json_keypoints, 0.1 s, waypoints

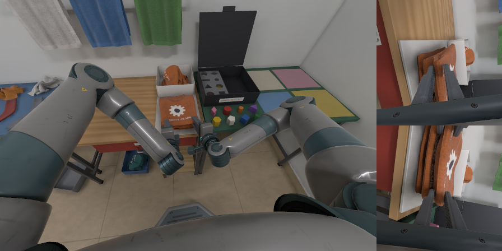R 556 -119 77, 92 14 -35, 36 -1 93, 22. L 559 23 76, 93 4 -36, 36 -1 93, 22. Base. Camera 129 -14 604, 60 -10 -79, -17 -99 0
{"right": {"points": [445.0, -135.7, 119.0, 548.3, -118.7, 56.7, 563.5, -119.1, 96.4]}, "left": {"points": [447.0, 18.5, 118.2, 566.4, 22.8, 95.0, 551.6, 23.3, 56.1]}, "base": [0.0, 0.0, 0.000]}

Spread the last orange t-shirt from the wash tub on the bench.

{"right": {"points": [434.8, -137.2, 121.1, 538.3, -118.8, 59.4, 553.3, -119.3, 99.1]}, "left": {"points": [436.2, 18.1, 120.7, 555.7, 22.5, 97.6, 540.9, 23.0, 58.6]}, "base": [-0.3, 0.4, 0.000]}
